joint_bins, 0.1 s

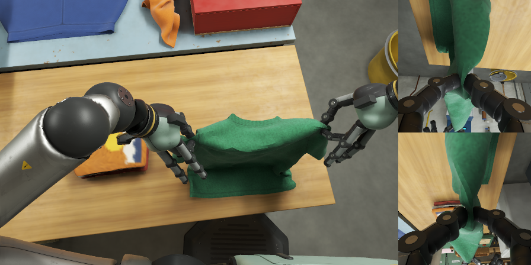R joints 121 51 -98 127 -59 35 -8, 405 -76 324, -8 49 -87, -99 -14 1, 0, tips 0 -5 145, 23 77 145, 0 13 146, -23 86 142. L joints 134 81 -103 137 -75 38 -13, 365 231 325, 7 -49 -87, 99 14 0, 0, tips 0 7 146, 23 -88 141, 0 -10 147, -23 -86 142. Torso joints 706. Base. Camera 196 211 913, 30 0 -95, 3 -100 1

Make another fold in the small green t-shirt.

123 124 124 122 129 122 121 0 128 128 128 128 128 128 128 128 128 128 128 128 121 123 124 122 130 120 121 0 128 128 128 128 128 128 128 128 128 128 128 128 128 128 128 128
